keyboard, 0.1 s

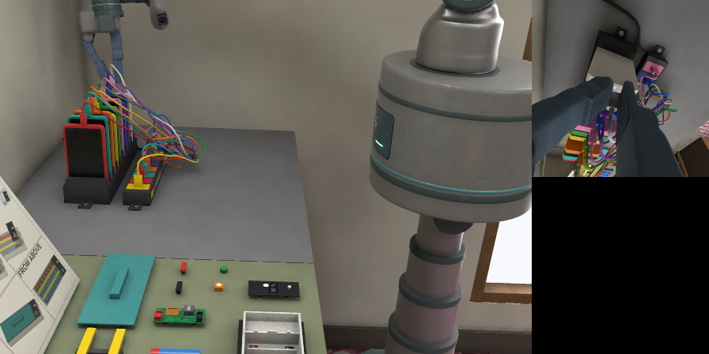R -326 358 1334, 11 97 -22, 99 -9 12, 10. Base. Camera 539, 2 40 91, 100 -4 0

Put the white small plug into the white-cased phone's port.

> f4 x10
